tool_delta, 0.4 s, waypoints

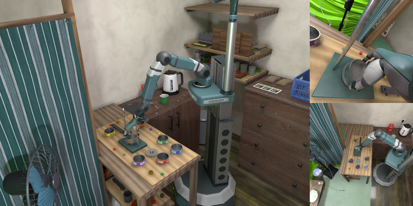R -216 1050 1499, 3 100 -8, -95 0 -32, 51, tips 16 1 125, 16 88 126, 6 45 62. Base. Camera 1116, -2 46 89, 100 5 0

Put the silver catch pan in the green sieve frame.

R500500506500493489485t501529498i502470496m500500500 B500500500
